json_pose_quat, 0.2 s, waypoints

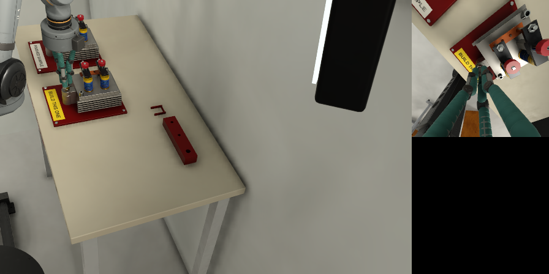R 398 252 945, 0 1 -100, 99 14 0, 9. Base. Camera 224 -830 1808, 40 59 -70, 89 -42 15
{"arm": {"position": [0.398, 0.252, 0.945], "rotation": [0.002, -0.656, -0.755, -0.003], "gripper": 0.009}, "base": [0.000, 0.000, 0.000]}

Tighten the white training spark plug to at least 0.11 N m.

{"arm": {"position": [0.398, 0.253, 0.946], "rotation": [0.002, -0.653, -0.757, -0.003], "gripper": 0.019}, "base": [0.000, 0.000, -0.001]}
